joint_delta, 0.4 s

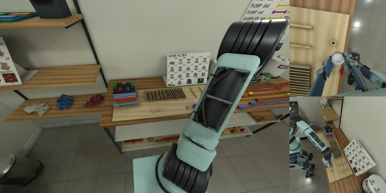R joints 36 34 -17 90 11 57 12, 390 -405 121, 0 -2 -100, -93 -37 0, 40. Torso joints 353. Base. Camera -1 124 639, 68 -9 -73, -14 -99 0

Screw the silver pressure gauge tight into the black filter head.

R476406571598441492282490
